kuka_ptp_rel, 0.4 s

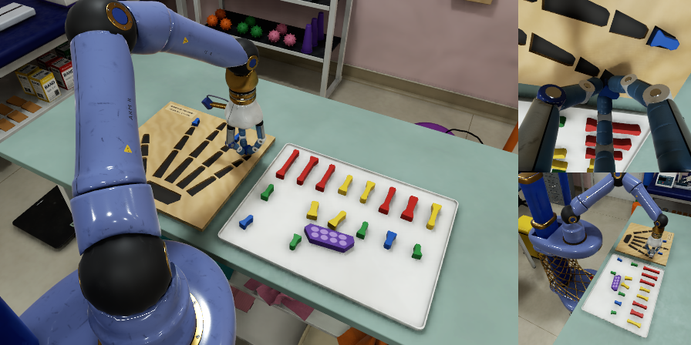R joints -45 53 -48 93 46 56 2, 555 119 49, 0 0 -100, 94 -35 0, 9, tips 0 -11 146, 12 6 147, -12 7 147. Torso joints 500. Base. Camera -113 -287 741, 62 34 -71, 48 -88 -1

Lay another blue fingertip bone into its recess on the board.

PTP_REL {A1 0.03, A2 0.11, A3 0.11, A4 -0.08, A5 -0.06, A6 -0.07, A7 -0.12}
GRIP(0.0)
